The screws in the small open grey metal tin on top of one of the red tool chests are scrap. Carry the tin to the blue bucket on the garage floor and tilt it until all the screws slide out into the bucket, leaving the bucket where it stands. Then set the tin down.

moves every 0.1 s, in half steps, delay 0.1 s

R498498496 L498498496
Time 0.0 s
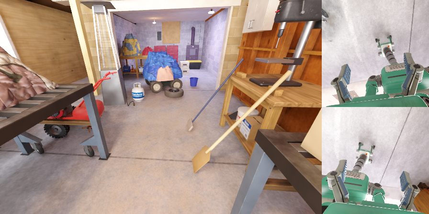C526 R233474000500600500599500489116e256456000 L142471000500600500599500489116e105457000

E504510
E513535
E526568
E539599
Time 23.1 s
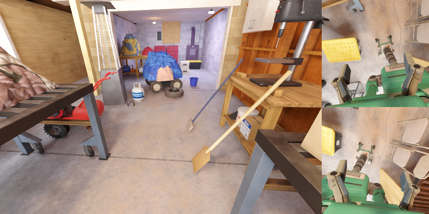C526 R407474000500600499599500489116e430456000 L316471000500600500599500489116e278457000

hold
hold
hold
hold
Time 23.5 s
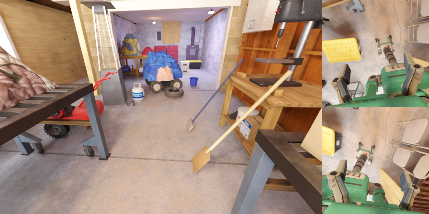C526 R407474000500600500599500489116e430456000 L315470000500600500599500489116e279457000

R500498500
B501500500
L499496494 B504500500
B508499500
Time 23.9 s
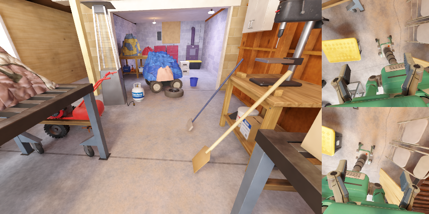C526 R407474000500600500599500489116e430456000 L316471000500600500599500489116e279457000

B511498500
B515498500
B518498500
B521497500
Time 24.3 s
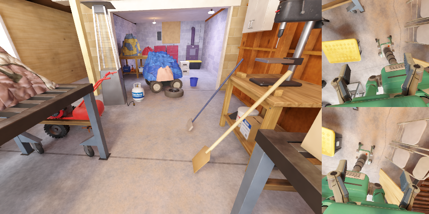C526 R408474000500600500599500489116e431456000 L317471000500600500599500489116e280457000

B524497500
B528496500
B531496499
B534496499
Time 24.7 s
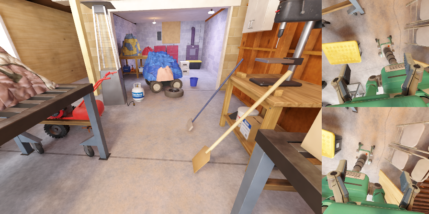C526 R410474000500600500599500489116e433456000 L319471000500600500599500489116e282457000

B537496500
B540495500
B543494500
B546494500
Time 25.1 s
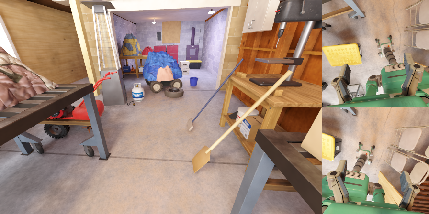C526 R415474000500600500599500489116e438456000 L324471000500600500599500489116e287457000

B549494499
B551494499
B553493500
B556493500
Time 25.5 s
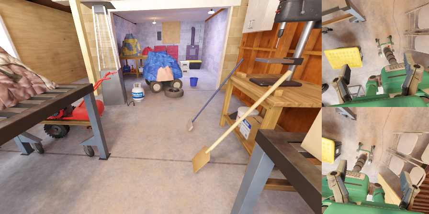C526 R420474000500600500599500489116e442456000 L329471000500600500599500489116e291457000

B558493499
L500498498 B561492499
B563492500
B564492500
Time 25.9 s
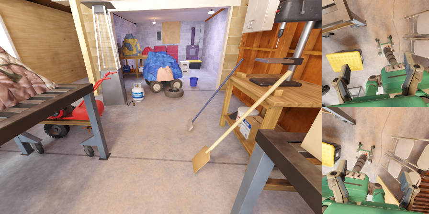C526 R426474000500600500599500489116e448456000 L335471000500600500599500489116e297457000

B565492499
B567491499
B569491500
B571491500
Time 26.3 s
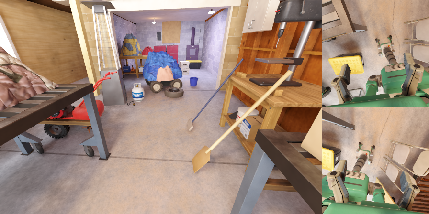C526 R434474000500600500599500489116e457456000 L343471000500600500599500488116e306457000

B572491499
B573491499
B574491500
B574491500
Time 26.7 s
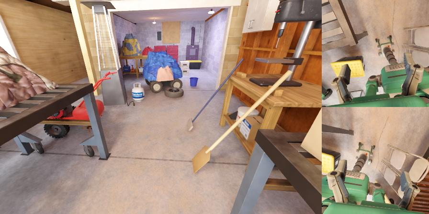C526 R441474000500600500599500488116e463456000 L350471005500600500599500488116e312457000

B575490499
B576490499
B576490499
B576490499
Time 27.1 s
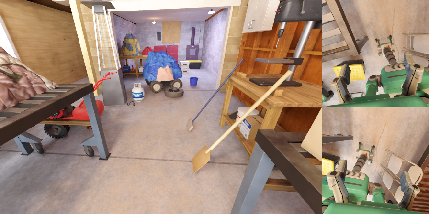C526 R450474030500600500599500488116e473456000 L359471041500600500599500488116e322457000

B576491500
B576491500
B575490499
B575490499
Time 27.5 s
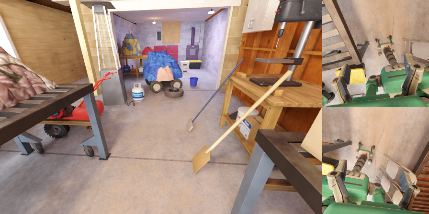C526 R458474058500600500599500488116e479456000 L367471070500600500599500488116e328457001

B575491500
B574491500
B573491499
B571491499
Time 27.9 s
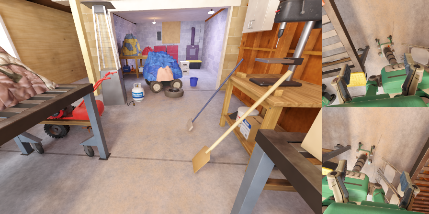C526 R466474090500600500599500488116e487456012 L375471102500600500599500488116e336457033

B570491499
B569491500
B567491500
B565492499
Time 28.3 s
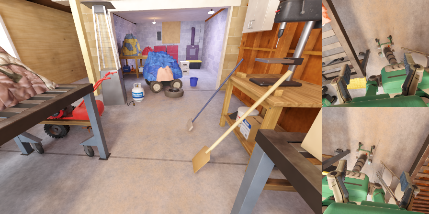C526 R475474123500600500599500488116e497456049 L384471135500600500599500488116e346457070

B564492499
B562492500
B560492500
B558493499
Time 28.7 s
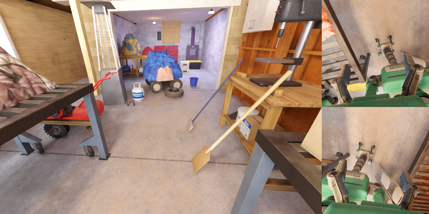C526 R481474146500600500599500488116e502456069 L390471158500600500599500487116e351457090

B556493499
B553494500
B551494500
B548494500
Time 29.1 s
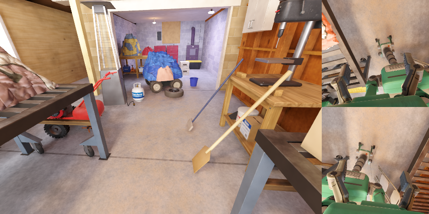C526 R488474172500600500599500487116e510456098 L397471185500600500599500487116e358457120

B545494500
B543494499
B539495499
B537495500
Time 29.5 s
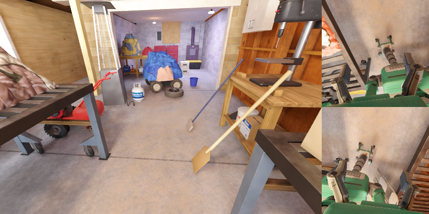C526 R492474189500600500599500487116e513456112 L401471201500600500599500487116e362457134

B533496500
B531496500
B527497500
B524497500
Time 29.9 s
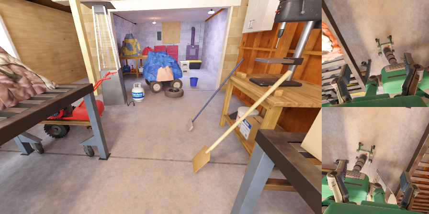C526 R496474204500600500599500487116e518456130 L405471216500600500599500487116e367457151

B521497500
B517498500
B514498500
B511499499
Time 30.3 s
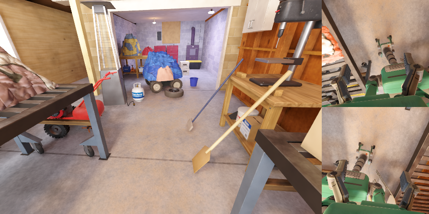C526 R498474212500600500599500487116e520456137 L407471224500600500599500487116e369457159

B507499500
B503500500
B502500500
B503500500
